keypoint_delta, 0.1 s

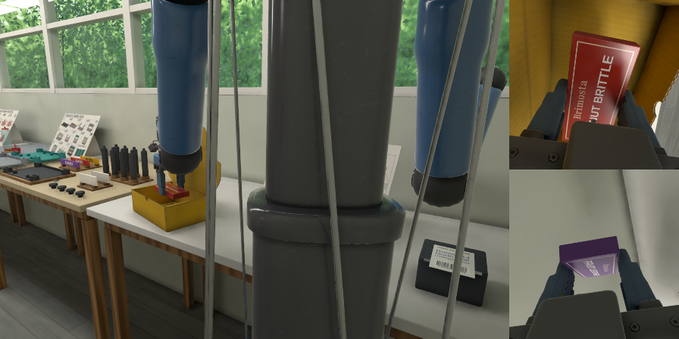R 581 126 937, 18 70 69, -54 65 -53, 51. L -274 311 1031, -1 100 0, -74 0 -67, 57. Base. Camera 405, 0 23 97, 100 -1 0

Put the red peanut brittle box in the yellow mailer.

R500500499496504496505494504 L495541507507501506495500496 B500500500
